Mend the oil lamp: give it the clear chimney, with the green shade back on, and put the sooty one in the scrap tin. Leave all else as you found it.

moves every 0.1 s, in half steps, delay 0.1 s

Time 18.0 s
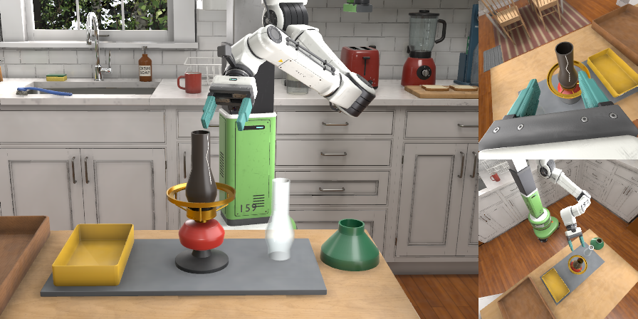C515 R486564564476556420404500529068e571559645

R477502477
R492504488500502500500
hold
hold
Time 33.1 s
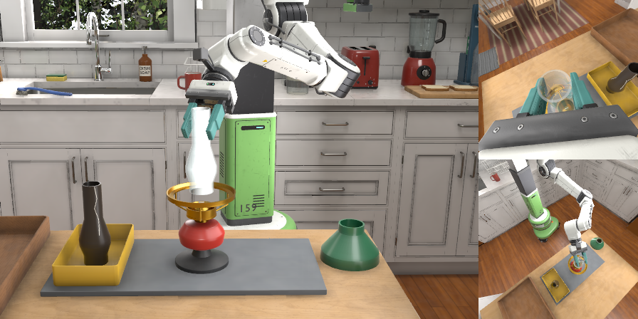C515 R478567543476558422405500530042e560548634

R498538501
R500532500
R501530502
R501526502
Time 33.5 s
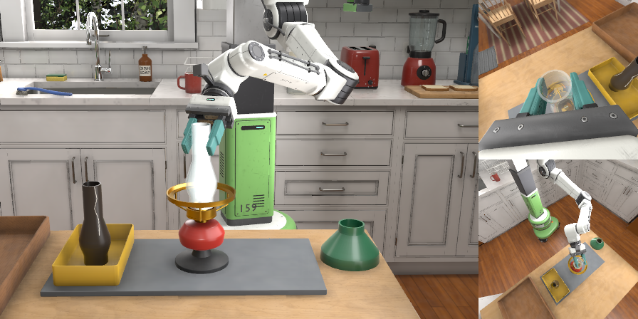C515 R477574543476558422405500530042e559551636

R500520500
R500510500
hold
hold
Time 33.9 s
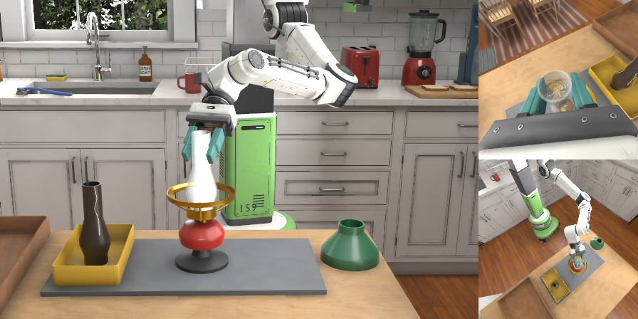C515 R477577543476558422405500530042e559553636

R500500500500500500526
hold
hold
hold
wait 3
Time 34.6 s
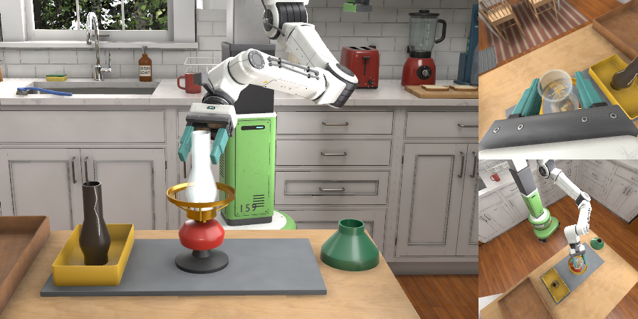C515 R478577543476558422405500530067e559553636

hold
R500498504500500500514
R505488515
R511478530
